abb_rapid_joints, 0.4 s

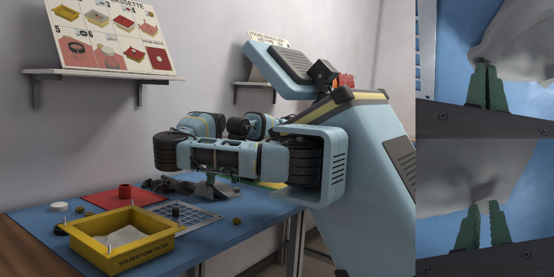R joints 126 19 -87 100 -88 93 -111, 480 -35 60, 0 -1 -100, 21 -98 1, 13. L joints 122 29 -80 104 91 -100 76, 490 99 78, 0 0 -100, 1 -100 0, 2. Torso joints 305. Base. Camera -293 997 410, 66 -74 -15, -74 -67 4
T_ROB_R: MoveAbsJ [125.5,18.9,-87.3,100.2,-87.7,93.5,-110.6], vmax, fine, tool0;
T_ROB_R: g_MoveTo 13.3;
T_ROB_L: MoveAbsJ [121.9,28.5,-79.7,104.4,91.1,-99.8,76.3], vmax, fine, tool0;
T_ROB_L: g_MoveTo 1.9;
Set_torso [305.2];
Set_base [0.0,0.0,0.0];

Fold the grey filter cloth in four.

T_ROB_R: MoveAbsJ [124.7,19.4,-87.6,99.9,-88.4,92.6,-105.4], vmax, fine, tool0;
T_ROB_R: g_MoveTo 25.4;
T_ROB_L: g_MoveTo 0.0;
Set_base [-0.2,0.0,0.0];
